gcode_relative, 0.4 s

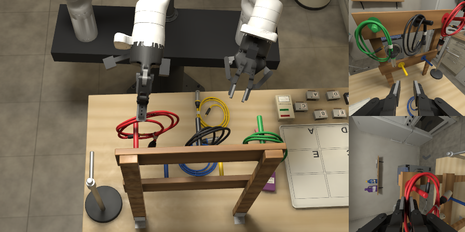R 719 -32 1340, 91 -5 -41, -42 -7 -91, 8. L 593 210 1224, 80 -27 -53, -32 -95 0, 26. Camera 1172 37 2215, -45 0 -89, -3 100 2

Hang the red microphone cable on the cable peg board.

T1 G91 G1 X27.7 Y8.3 Z-18.3 A-0.2 B0.4 C0.3 S48.6
T2 G91 G1 X0.0 Y0.1 Z0.0
